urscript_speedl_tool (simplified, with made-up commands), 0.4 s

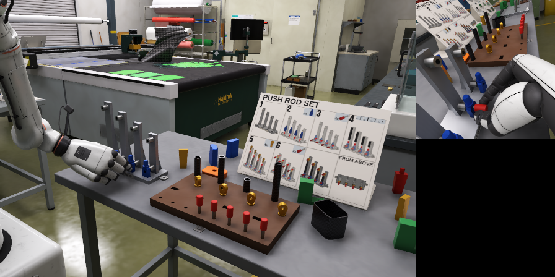R -265 447 964, 43 64 64, 83 -1 -55, 2, tips 22 48 176, 23 80 178, 9 64 89, -14 61 79, -31 60 72. Base. Camera 462, 1 33 94, 100 -2 0

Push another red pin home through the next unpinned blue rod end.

speedl(in_tool([0.004, 0.000, 0.006, 0.00, 0.00, 0.00]), a=5)
rq_move(254)
set_thumb([0.000, 0.000, 0.000])
set_index([0.000, 0.000, 0.000])
set_middle([0.000, 0.000, 0.000])
set_ring([0.000, 0.000, 0.000])
set_little([0.000, 0.000, 0.000])
set_base([0.000, 0.000, 0.000])
